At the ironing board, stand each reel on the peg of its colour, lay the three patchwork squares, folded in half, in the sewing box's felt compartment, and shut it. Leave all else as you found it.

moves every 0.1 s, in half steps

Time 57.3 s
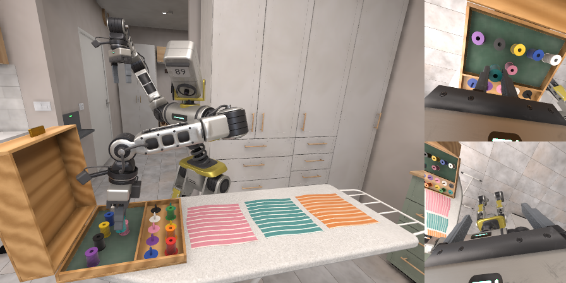C515 R401494469500600500425500566110e393467535 L440588362487599497475500597025e514521387

L523486537e531484504
L529494549e539490505
L531500554e539498505
L532500556e541498507
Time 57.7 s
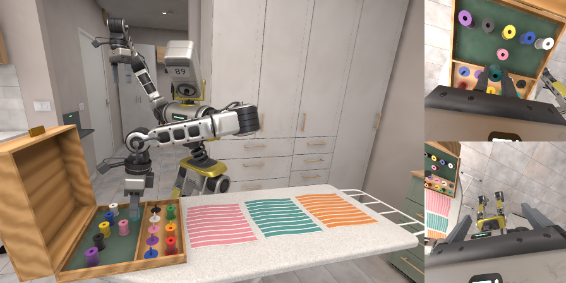C515 R401494469500600500425500566110e392467535 L447587373487599496475500597025e523519388

L532500556e537498507
L532500556e535500507
L534502556e533504508
L533500554e536502509
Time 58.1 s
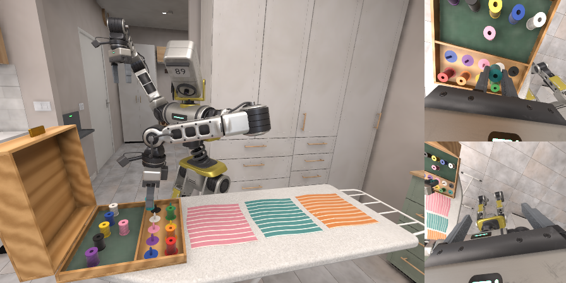C515 R401494469500600500425500566110e393467535 L453587384487599496475500597025e531519390

L532500556
L532500556
L531500554
L529502551
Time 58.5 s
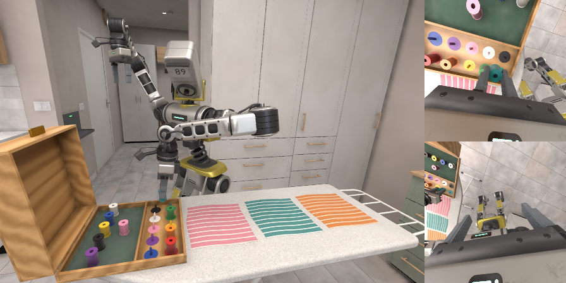C515 R401494469500600500425500566110e393467535 L460586398486599496475500597025e538520392

L524504543
L516508530
L510510517
L505514509
